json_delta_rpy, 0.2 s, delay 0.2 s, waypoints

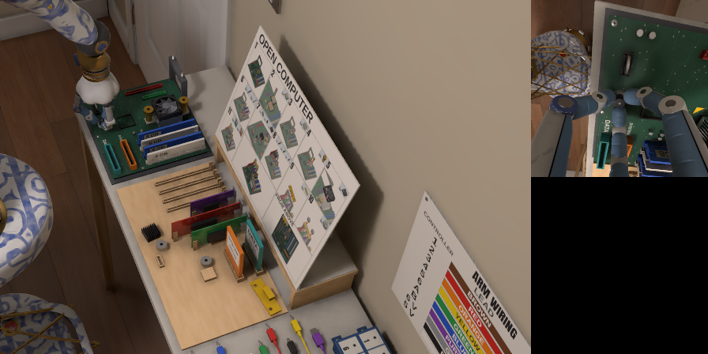R 397 232 32, 0 1 -100, 94 -35 -1, 13, tips 0 -14 145, 13 7 145, -13 7 145. Base. Camera 121 -1083 1516, 29 55 -78, 91 -40 6

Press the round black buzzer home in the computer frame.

{"arm": {"position": {"x": 0.0, "y": 0.0, "z": 2.0}, "rotation": {"roll": -0.4, "pitch": -0.3, "yaw": 0.5}, "grip": 0.13, "thumb": {"thumb_x": 0.0, "thumb_y": -3.2, "thumb_z": 1.1}, "index": {"index_x": 2.9, "index_y": 1.4, "index_z": 1.0}, "middle": {"middle_x": -2.7, "middle_y": 1.6, "middle_z": 1.2}}, "base": {"forward": 0.1, "left": -0.1, "turn_left": 0.0}}
